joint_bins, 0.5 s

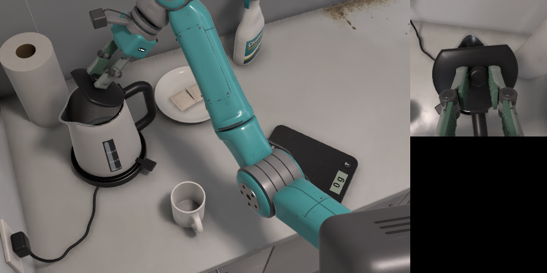R joints -4 58 76 48 -113 -59, 1036 215 285, 9 70 -71, 99 -3 10, 23. Camera 423 357 988, 46 -29 -84, -51 -86 2

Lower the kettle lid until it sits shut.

117 123 127 106 130 122 56
